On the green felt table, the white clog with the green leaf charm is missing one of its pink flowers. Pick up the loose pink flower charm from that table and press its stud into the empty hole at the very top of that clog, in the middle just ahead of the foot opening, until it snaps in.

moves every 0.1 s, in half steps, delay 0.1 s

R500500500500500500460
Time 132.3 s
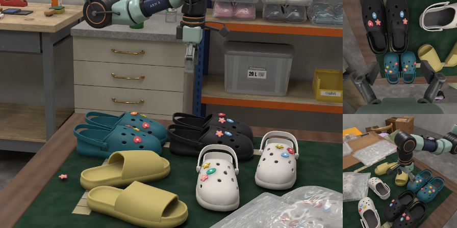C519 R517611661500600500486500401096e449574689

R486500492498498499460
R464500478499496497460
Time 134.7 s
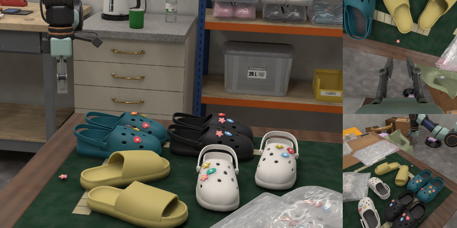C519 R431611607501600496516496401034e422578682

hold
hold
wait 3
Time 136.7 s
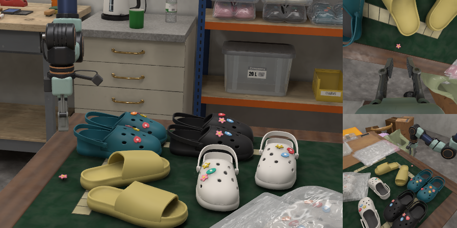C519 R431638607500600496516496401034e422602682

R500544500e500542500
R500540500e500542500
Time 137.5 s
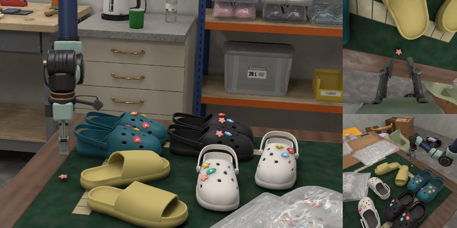C519 R431655607500600495516495401034e422619682

R500540500e501542498
R500534500e500544496
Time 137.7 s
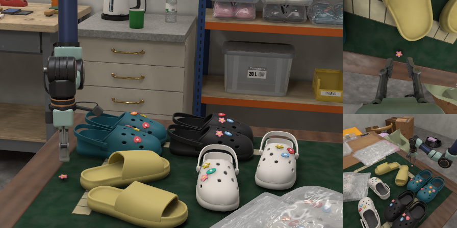C519 R431661607500600496516496401034e422626682

R500522500e500534496
R500512500e499518497
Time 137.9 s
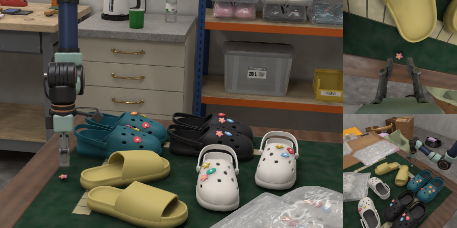C519 R431663607500600495516495401034e422630682

hold
hold
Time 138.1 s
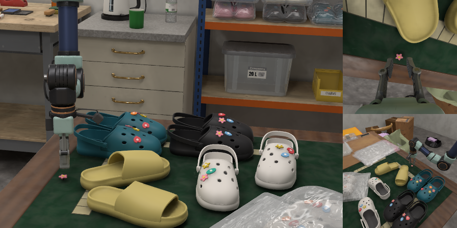C519 R431664607500600496516496401034e422630682

R497512498503514499500
R494522499504528500500
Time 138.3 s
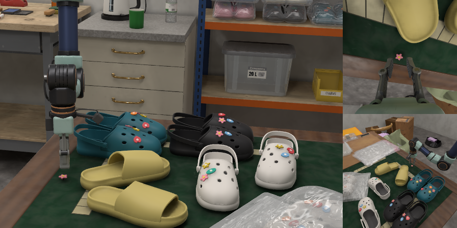C519 R431664607501600496516496401034e422630682

R494528499504534500500
R497528498504534500500
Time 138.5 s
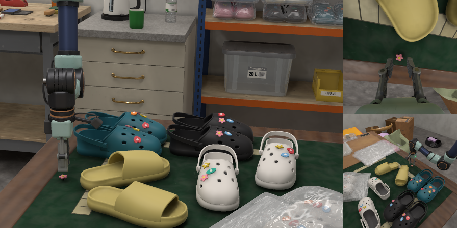C519 R430666607500600498504498400034e422630682

R498528499504528500500
R498526499503520499500
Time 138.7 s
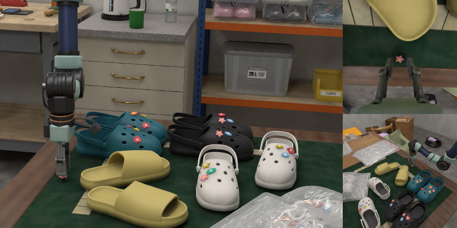C519 R430670607500600500490500400034e422630681

R499522502
R499516502
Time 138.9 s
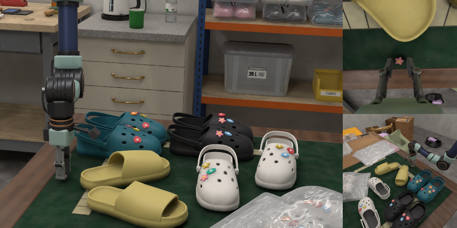C519 R430672607500600500486500401034e422630681

R500508500
hold
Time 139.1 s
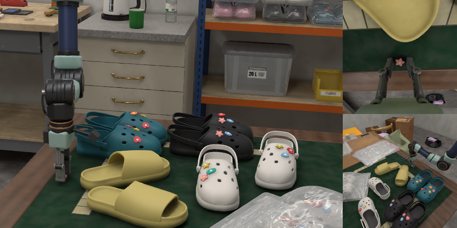C519 R430673607500600500486500401034e422630682

hold
R500502500
hold
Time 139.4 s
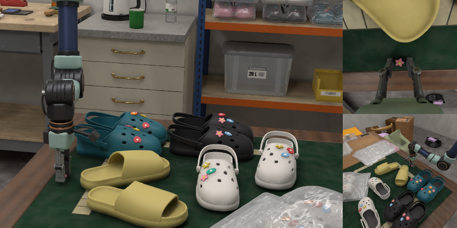C519 R430674607500600500486500401034e422630682

hold
R500500500500500500492
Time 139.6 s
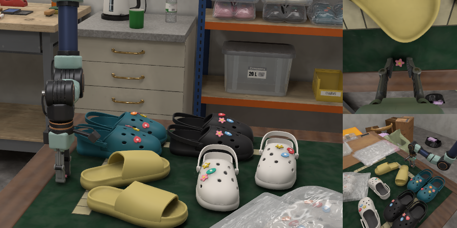C519 R430674607500600500486500401034e422630682

hold
hold
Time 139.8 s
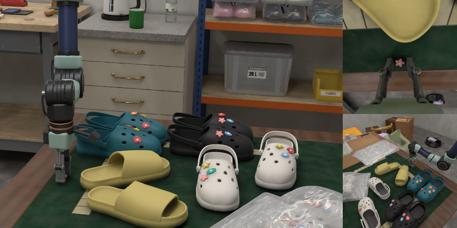C519 R430674607500600500486500401031e422630682

hold
hold
